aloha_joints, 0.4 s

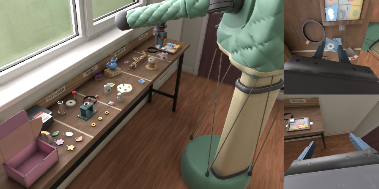R joints -3 31 -2 131 -144 66 -18, 659 -283 233, 74 34 -59, 56 -79 25, 110. L joints 61 49 -86 105 -114 77 -9, 707 231 82, 1 -1 -100, -92 -39 -1, 41. Torso joints 828. Base. Camera -1008 1115 927, 75 -33 -57, -38 -93 4
[1.068, 0.850, -1.500, 1.825, -1.984, 1.341, -0.163, 0.37, -0.050, 0.537, -0.035, 2.281, -2.506, 1.154, -0.316, 1.00, 0.828, 0.000, 0.000, 0.000]

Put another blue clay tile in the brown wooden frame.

[1.070, 0.656, -1.482, 1.637, -1.990, 1.366, 0.018, 0.32, -0.051, 0.538, -0.033, 2.283, -2.505, 1.154, -0.316, 1.00, 0.828, 0.000, 0.000, 0.000]
